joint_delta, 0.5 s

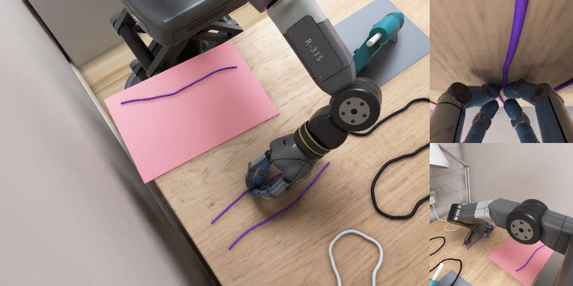R joints -94 75 35 -42 77 62, 136 539 896, 66 -1 -75, 54 70 47, 11, tips 0 -11 122, 12 0 122, 0 13 124, -13 0 124. Torso joints 224. Camera 271 598 1515, -18 -26 -95, -82 57 0

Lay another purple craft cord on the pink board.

R497521480501502502489t500502502i495500502m500490500r510500500
